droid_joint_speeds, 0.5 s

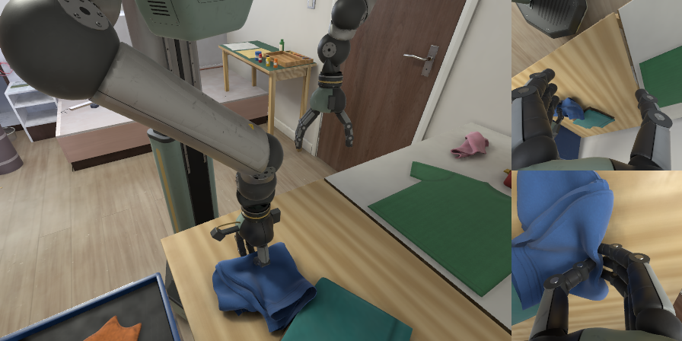R joints 69 48 -117 100 -49 -20 -11, 398 -276 41, -1 0 -100, -86 51 1, 6, tips 0 -10 143, 23 8 145, 0 14 146, -23 9 145. L joints 86 25 -110 117 -63 -18 28, 415 43 207, 9 -15 -98, 87 50 1, 122, tips 0 71 145, 23 -69 147, 0 -69 146, -23 -69 147. Torso joints 922. Base. Camera 624 -618 594, -44 67 -59, 84 55 0

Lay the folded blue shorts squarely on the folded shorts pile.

[0.09, 0.08, 0.02, 0.24, -0.09, -0.26, 0.12, 1.00, 0.000, 0.002, -0.001, 0.000, 0.000, 0.000, 0.000, 0.000, 0.000, 0.000, -0.003, 0.000, 0.00, 0.00, 0.00, 0.00, 0.00, 0.00, 0.00, 0.04, 0.000, 0.000, 0.000, 0.000, 0.000, 0.000, 0.000, 0.000, 0.000, 0.000, 0.000, 0.000, 0.000, 0.000, 0.000, 0.000]
